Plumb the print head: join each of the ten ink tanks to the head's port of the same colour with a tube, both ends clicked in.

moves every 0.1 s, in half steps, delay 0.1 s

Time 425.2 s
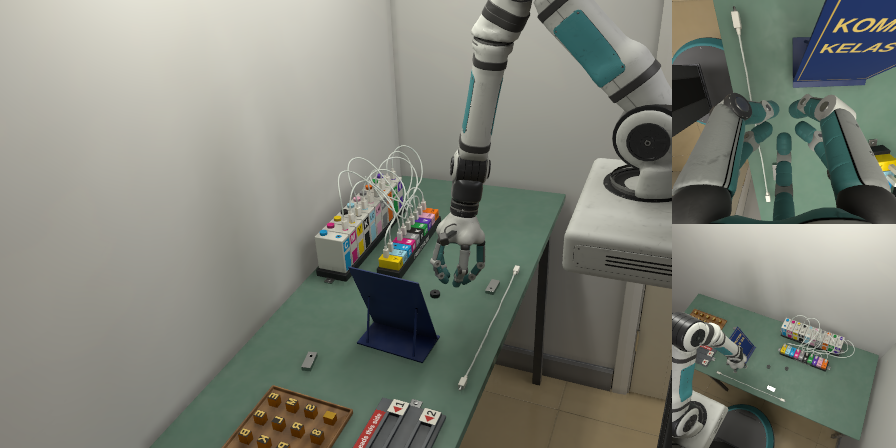C530 R545711536483597482494518598027t500478647i521494646m512517647r487518646l479493646e579551533

R515518466472522498500
R515518466472522498500
R515520466472522498500
R515520466472522498500
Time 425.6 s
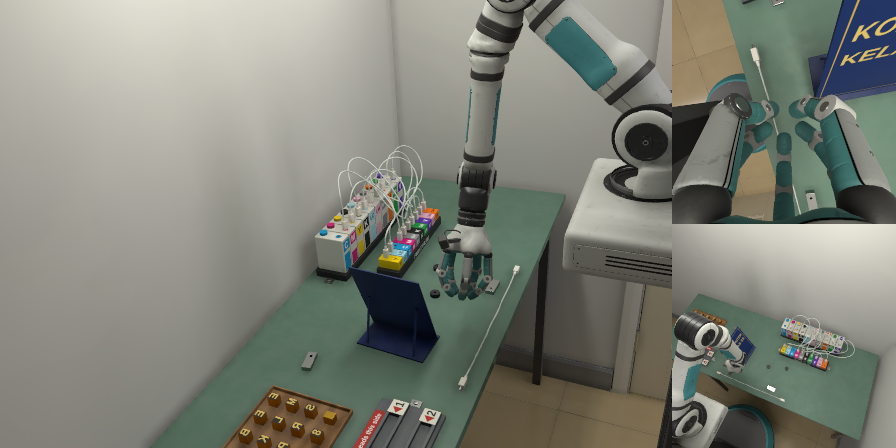C530 R548715528480591465511538592027t500478647i521494646m512517647r487518646l479493646e576556539

R515522466472522498500
R512524465474522497500
R511530463474522497500
R511534463474522497500
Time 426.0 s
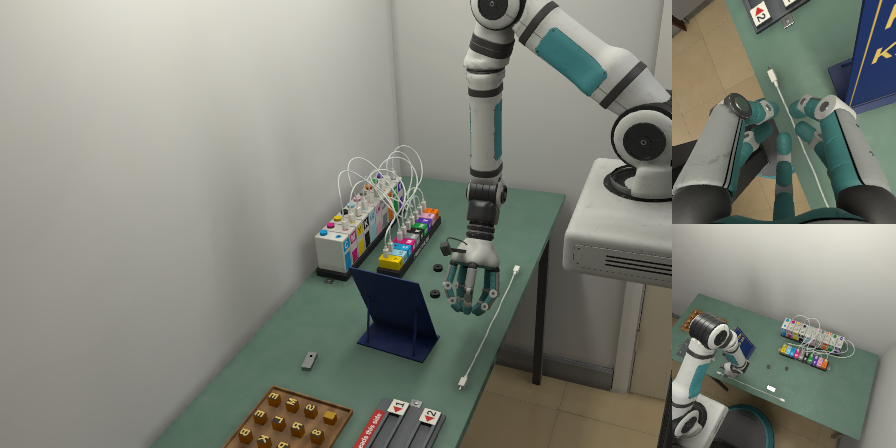C530 R550720520475583451527555579027t500478647i521494646m512517647r487518646l479493646e572565546

R507542468481516498500
R502546472491508500500
R500530482496504500500
hold
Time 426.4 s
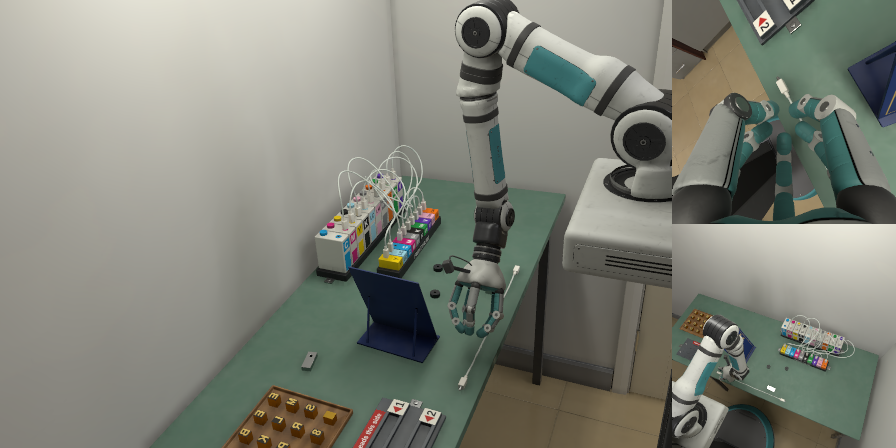C530 R551729513471577444536564568027t500478647i521494646m512517647r487518646l479493646e566578551

hold
hold
R494516483
R483534466500502500500
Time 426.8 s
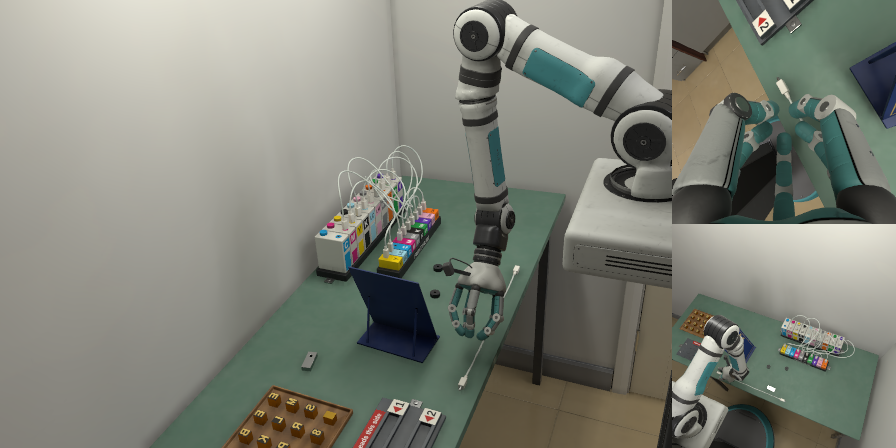C530 R550730512470577444536564568027t500478647i521494646m512517647r487518646l479493646e565580552

R480540459
R482540458
R483540460501502502500
R484540463
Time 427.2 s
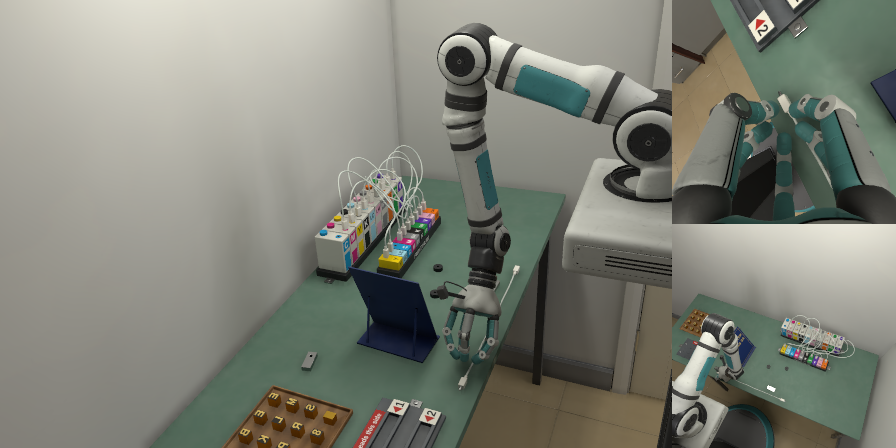C530 R546740503470577444537564568027t500478647i521494646m512517647r487518646l479493646e556589545

R489538477
R497536488
R501530497
R503528501m501504501r499504502
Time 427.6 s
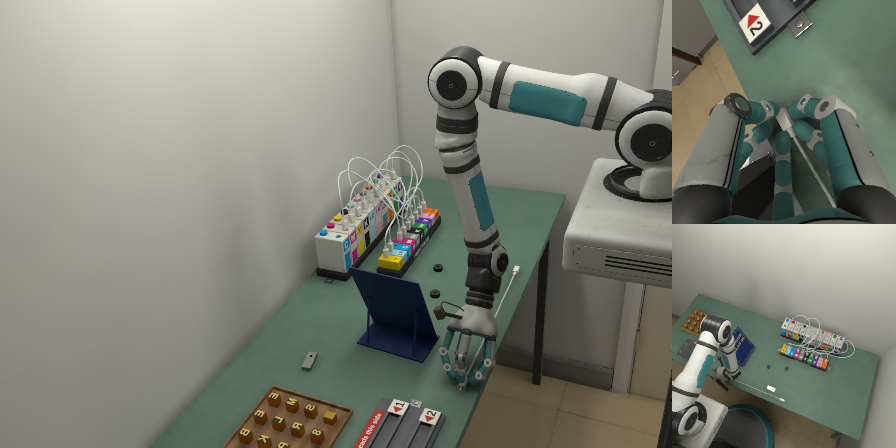C530 R543747498469577444537564568021t500478647i521494646m512512644r489513644l479493646e550598540

R501524497m502509504r498508504
R500520496t500502500i499500500m501510505r499511505l501500500
Rt500505500i496501500m498507505r501508505l504501500
hold
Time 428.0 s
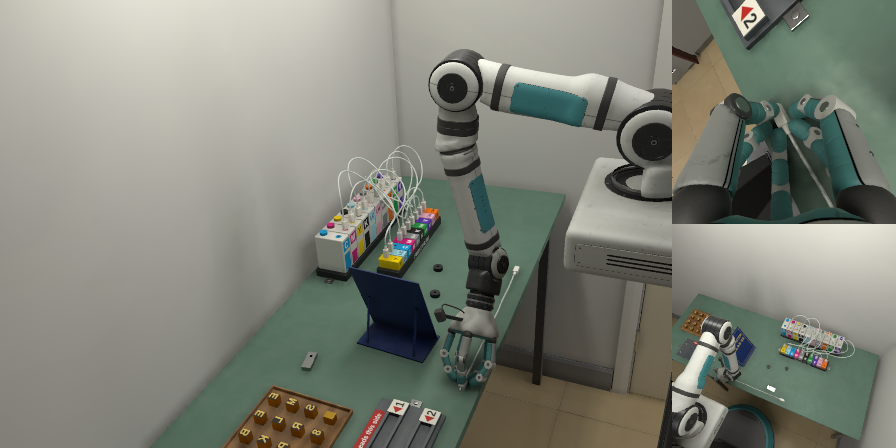C530 R544749499469578445538563568015t500479647i521494646m511505641r489505641l480493646e550600540

Rt500505500i495501500m498507505r502508505l505502500
Rt500500499i495502500m501511505r499512505l505502500
Rt500500499i494502500l506503500
Ri494503499l507503499
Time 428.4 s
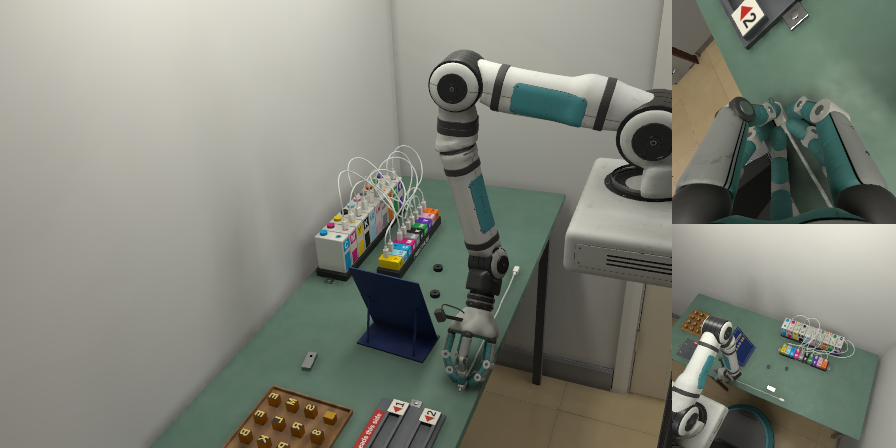C530 R544749499469578445537563568012t500480647i518494648m510503642r490504642l482493648e550600540

Ri492503498l508504498
Ri491504498l509504498
Rl509505498
Ri491505498l510506499
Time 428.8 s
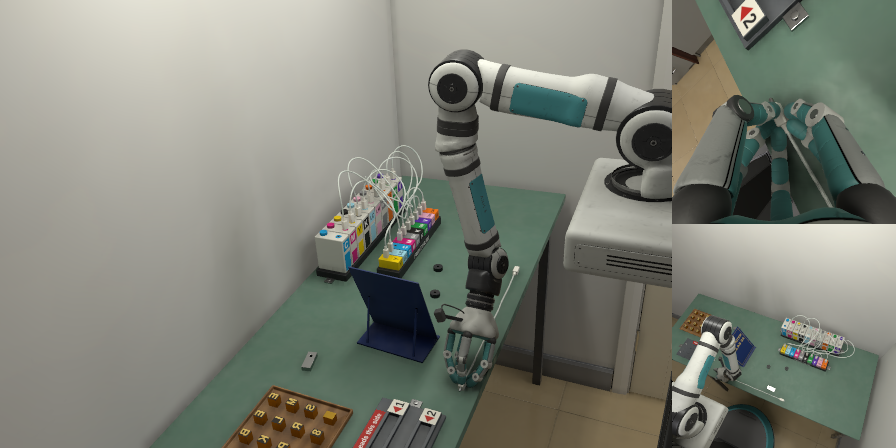C530 R544749499469578445538563568012t500480647i515493649m510504642r489504641l485493649e550600540

Ri489506500l504504497
Rt500504498i490506494m498506502r502507503l510506493
Rt500509496i484508488m494500499r506501499l517509488
Rt500513493i478511480m490494494r510495495l525511483
